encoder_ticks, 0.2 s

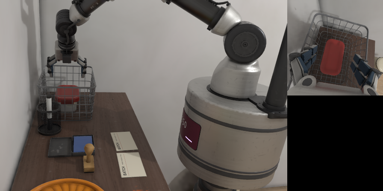R joints 27 57 73 139 -43 91, 557 -401 158, 0 -50 -86, -100 -1 1, 113. Torso joints 114. Camera 525 728 509, -25 -90 -36, -97 23 10
2358,2697,2873,3633,1556,3078,113,114

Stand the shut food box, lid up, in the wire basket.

2337,2629,2901,3661,1512,3059,120,114
